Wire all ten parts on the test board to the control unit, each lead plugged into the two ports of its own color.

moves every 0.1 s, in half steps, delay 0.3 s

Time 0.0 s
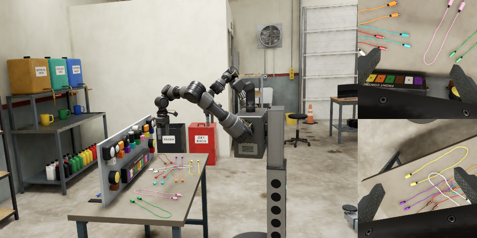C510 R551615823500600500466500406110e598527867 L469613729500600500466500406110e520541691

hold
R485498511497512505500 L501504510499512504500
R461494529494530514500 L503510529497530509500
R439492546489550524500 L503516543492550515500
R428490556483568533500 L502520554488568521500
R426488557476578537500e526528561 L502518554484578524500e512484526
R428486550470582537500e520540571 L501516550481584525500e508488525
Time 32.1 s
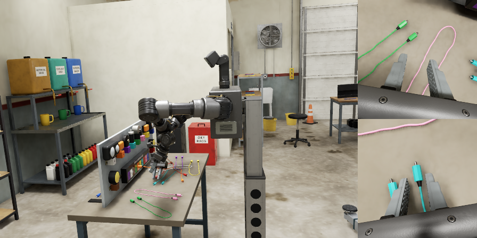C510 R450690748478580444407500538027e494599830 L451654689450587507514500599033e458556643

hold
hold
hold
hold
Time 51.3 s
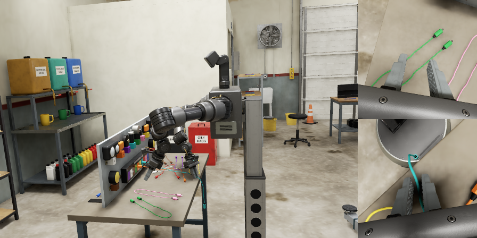C510 R518696764526594477434500425015e492595830 L447654660450587507515500599033e478562599

hold
R502500499500500500497
hold
hold
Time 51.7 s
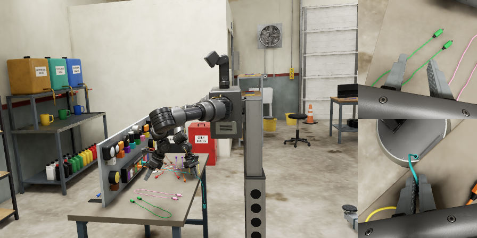C510 R518696764526594477434500425007e492595830 L447654660450587507515500599033e478562599

R500500500
hold
R500500500500500500506
hold
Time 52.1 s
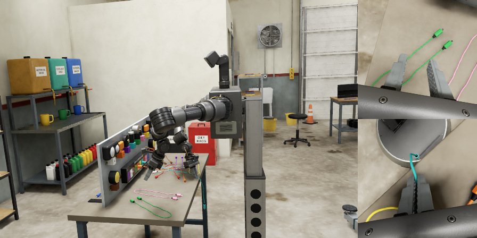C510 R519696764526594477434500425003e492595830 L447654660450587507515500599033e478562599

hold
hold
hold
hold
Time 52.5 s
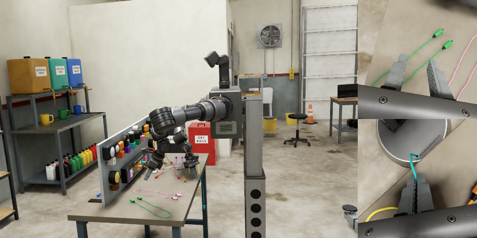C510 R519696764526594477434500425003e492595830 L447654660450587507515500599033e478562599

R500480500
R497456499
R494430495
R492418488500502500500e478436496
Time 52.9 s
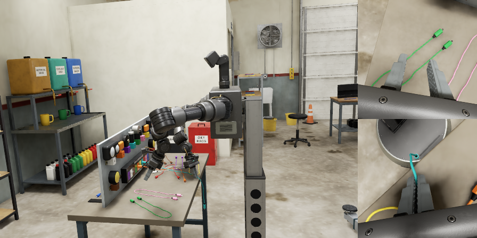C510 R519696764526594477434500425003e492595830 L447654660450587507515500599033e478562599

R481414472500508500500
R472422458500514500500
R460434446500518500500
R455446437500520500500
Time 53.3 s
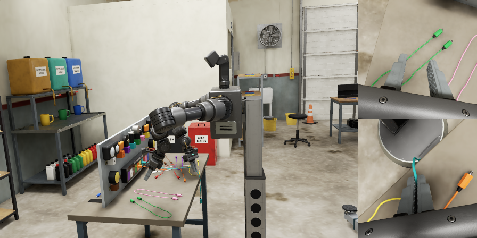C510 R517682763525594477433500425003e489586831 L447653660450587507515500599033e478562599

R449456430500522500500
R446462427500524500500
R444464428500526500500
R442468428500526500500e481474445
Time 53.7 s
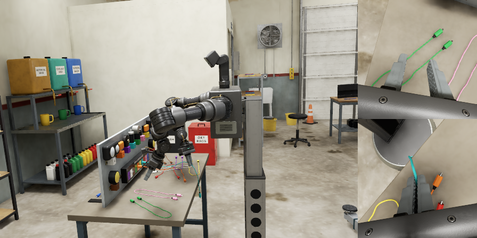C510 R509669752522594474425500434003e484576825 L447654660450587507514500599033e478562599

R438476429498528501500e484478448
R430488432498528501500e487490452
R426504439500528500500
R422514445500530500500
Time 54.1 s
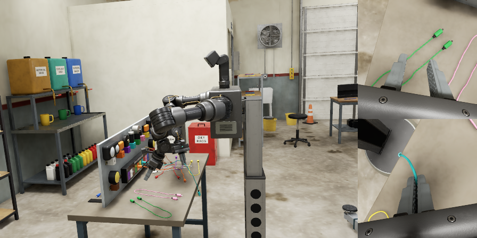C510 R498663738518594471414500448003e479571814 L447653660450587507515500599033e478562599

R419526450500530500500
R421536456499528503500
R423544461499526503500
R423550468499526503500
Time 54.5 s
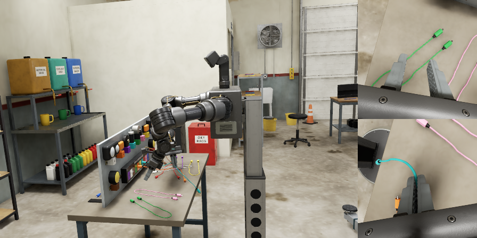C510 R483664726512594468406501467003e477571804 L447654660450587507515500599033e478562599

R423556476501526502500
R427562481501524502500
R431566486500520500500
R434568489500518500500
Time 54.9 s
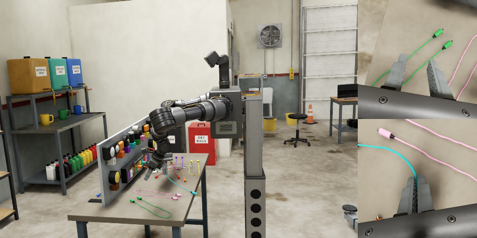C510 R467672718506594466401500484003e477577796 L447654660450587507515500599033e478562599

R441562493501516502500
R452554494501510502500
R466540498501506502500
R476528497
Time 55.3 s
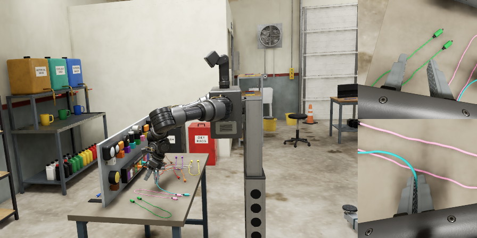C510 R455684715502594466400501497003e479587787 L447654660450587507514500599033e478562599

R487514500
R496506499500498500530
R501500502
R503500501500500500500
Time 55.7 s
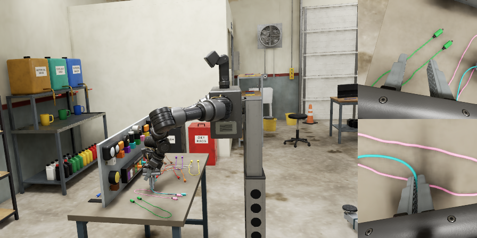C510 R447693714500594466400500502003e481593779 L447654660450587507515500599033e478562599

hold
hold
R500498500
R502498499
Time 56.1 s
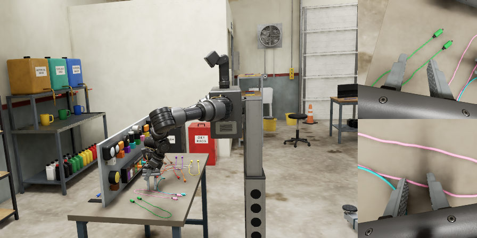C510 R447693714500594466400500502034e481594778 L447654660450587507515500599033e478562599

R513496502
R526490504
R527462506
R522434504
